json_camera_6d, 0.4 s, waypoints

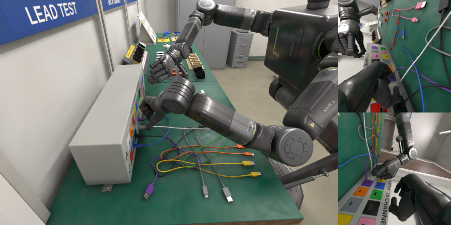R -81 -113 661, -84 53 -8, 30 34 -89, 4, tips 17 33 106, 18 61 107, 6 43 74, -10 40 66, -22 39 60. L -80 40 621, -57 69 45, 4 57 -82, 12, tips 18 -28 107, 18 -66 108, 6 -44 74, -10 -42 63, -22 -40 58. Base. Camera 431, -2 -83 -56
{"right": {"position": [-0.081, -0.113, 0.661], "rotation": [0.447, 0.774, 0.449, 0.303, 0.341, -0.890], "gripper": 0.004, "thumb": [0.017, 0.033, 0.106], "index": [0.018, 0.061, 0.107], "middle": [0.006, 0.043, 0.074], "ring": [-0.010, 0.040, 0.066], "little": [-0.022, 0.039, 0.060]}, "left": {"position": [-0.080, 0.040, 0.621], "rotation": [0.818, 0.456, 0.349, 0.036, 0.566, -0.824], "gripper": 0.012, "thumb": [0.018, -0.028, 0.107], "index": [0.018, -0.066, 0.108], "middle": [0.006, -0.044, 0.074], "ring": [-0.010, -0.042, 0.063], "little": [-0.022, -0.040, 0.058]}, "base": [0.000, 0.000, 0.000]}

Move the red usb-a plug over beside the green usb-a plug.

{"right": {"position": [-0.052, -0.098, 0.740], "rotation": [0.759, 0.524, 0.387, 0.133, 0.457, -0.879], "gripper": 0.005, "thumb": [0.017, 0.032, 0.106], "index": [0.018, 0.062, 0.108], "middle": [0.006, 0.043, 0.075], "ring": [-0.010, 0.040, 0.066], "little": [-0.021, 0.039, 0.060]}, "left": {"position": [-0.016, -0.021, 0.638], "rotation": [0.915, 0.313, 0.255, 0.037, 0.563, -0.825], "gripper": 0.011, "thumb": [0.018, -0.029, 0.107], "index": [0.018, -0.065, 0.108], "middle": [0.006, -0.043, 0.074], "ring": [-0.010, -0.040, 0.065], "little": [-0.021, -0.039, 0.059]}, "base": [0.000, 0.000, 0.000]}
